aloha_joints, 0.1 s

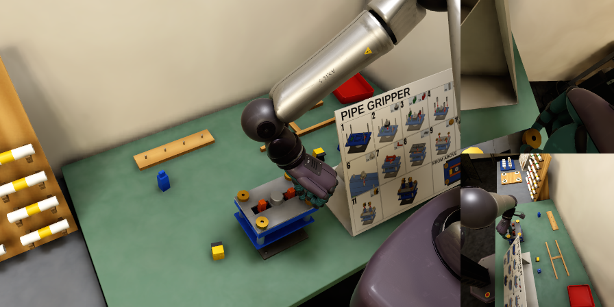R joints 36 72 56 112 115 -85 25, 351 -17 126, 0 0 -100, -81 -58 0, 9, tips 19 29 124, 16 62 125, 7 44 64, -10 41 57, -22 41 52. Torso joints 826. Camera 64 433 807, 53 -43 -73, -63 -78 0
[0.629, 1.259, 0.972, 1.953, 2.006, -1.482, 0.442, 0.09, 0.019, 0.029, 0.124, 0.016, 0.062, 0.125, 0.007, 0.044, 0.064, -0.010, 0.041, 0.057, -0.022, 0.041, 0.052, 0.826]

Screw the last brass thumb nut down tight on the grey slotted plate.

[0.737, 1.277, 0.982, 1.871, 2.202, -1.408, 0.673, 0.00, 0.014, 0.029, 0.124, 0.020, 0.062, 0.126, 0.007, 0.044, 0.065, -0.010, 0.040, 0.058, -0.022, 0.040, 0.053, 0.826]
